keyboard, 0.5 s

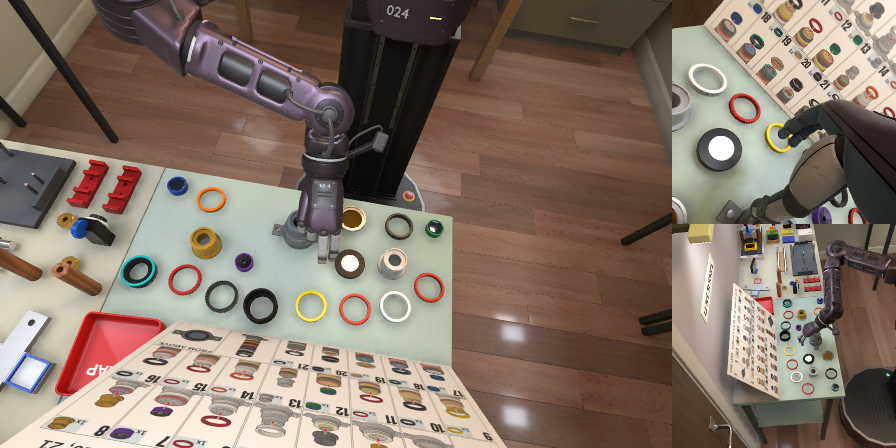R 27 533 252, 0 100 0, -3 0 -100, 62, tips 12 2 104, 20 77 106, 5 77 105, -9 35 54, -18 34 49. Base. Camera 621, 7 89 45, 100 -8 0

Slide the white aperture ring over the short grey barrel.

> d91 f34 s71 q27 x1 ring 0 -1 1 little 0 -1 1
